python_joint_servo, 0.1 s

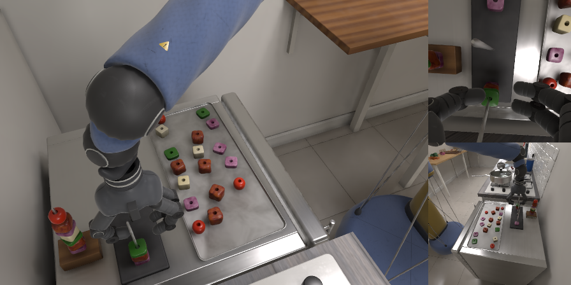R joints 95 -1 -124 44 -68 27 -44, 1012 7 932, 1 0 -100, -100 -5 -1, 39, tips 0 -32 158, 15 30 160, -15 29 160. Torso joints 777. Camera 971 362 1548, -20 -64 -74, -95 31 -1
arm.servo_j([1.653, -0.020, -2.162, 0.761, -1.190, 0.466, -0.769])
arm.gripper.move(0.039)
arm.move_thumb(0.000, -0.032, 0.158)
arm.move_index(0.015, 0.030, 0.160)
arm.move_middle(-0.015, 0.029, 0.160)
torso.move(0.777)

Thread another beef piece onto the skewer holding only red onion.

arm.servo_j([1.675, 0.094, -2.081, 0.981, -1.198, 0.352, -0.630])
arm.gripper.move(0.041)
arm.move_index(0.015, 0.031, 0.160)
arm.move_middle(-0.015, 0.031, 0.160)
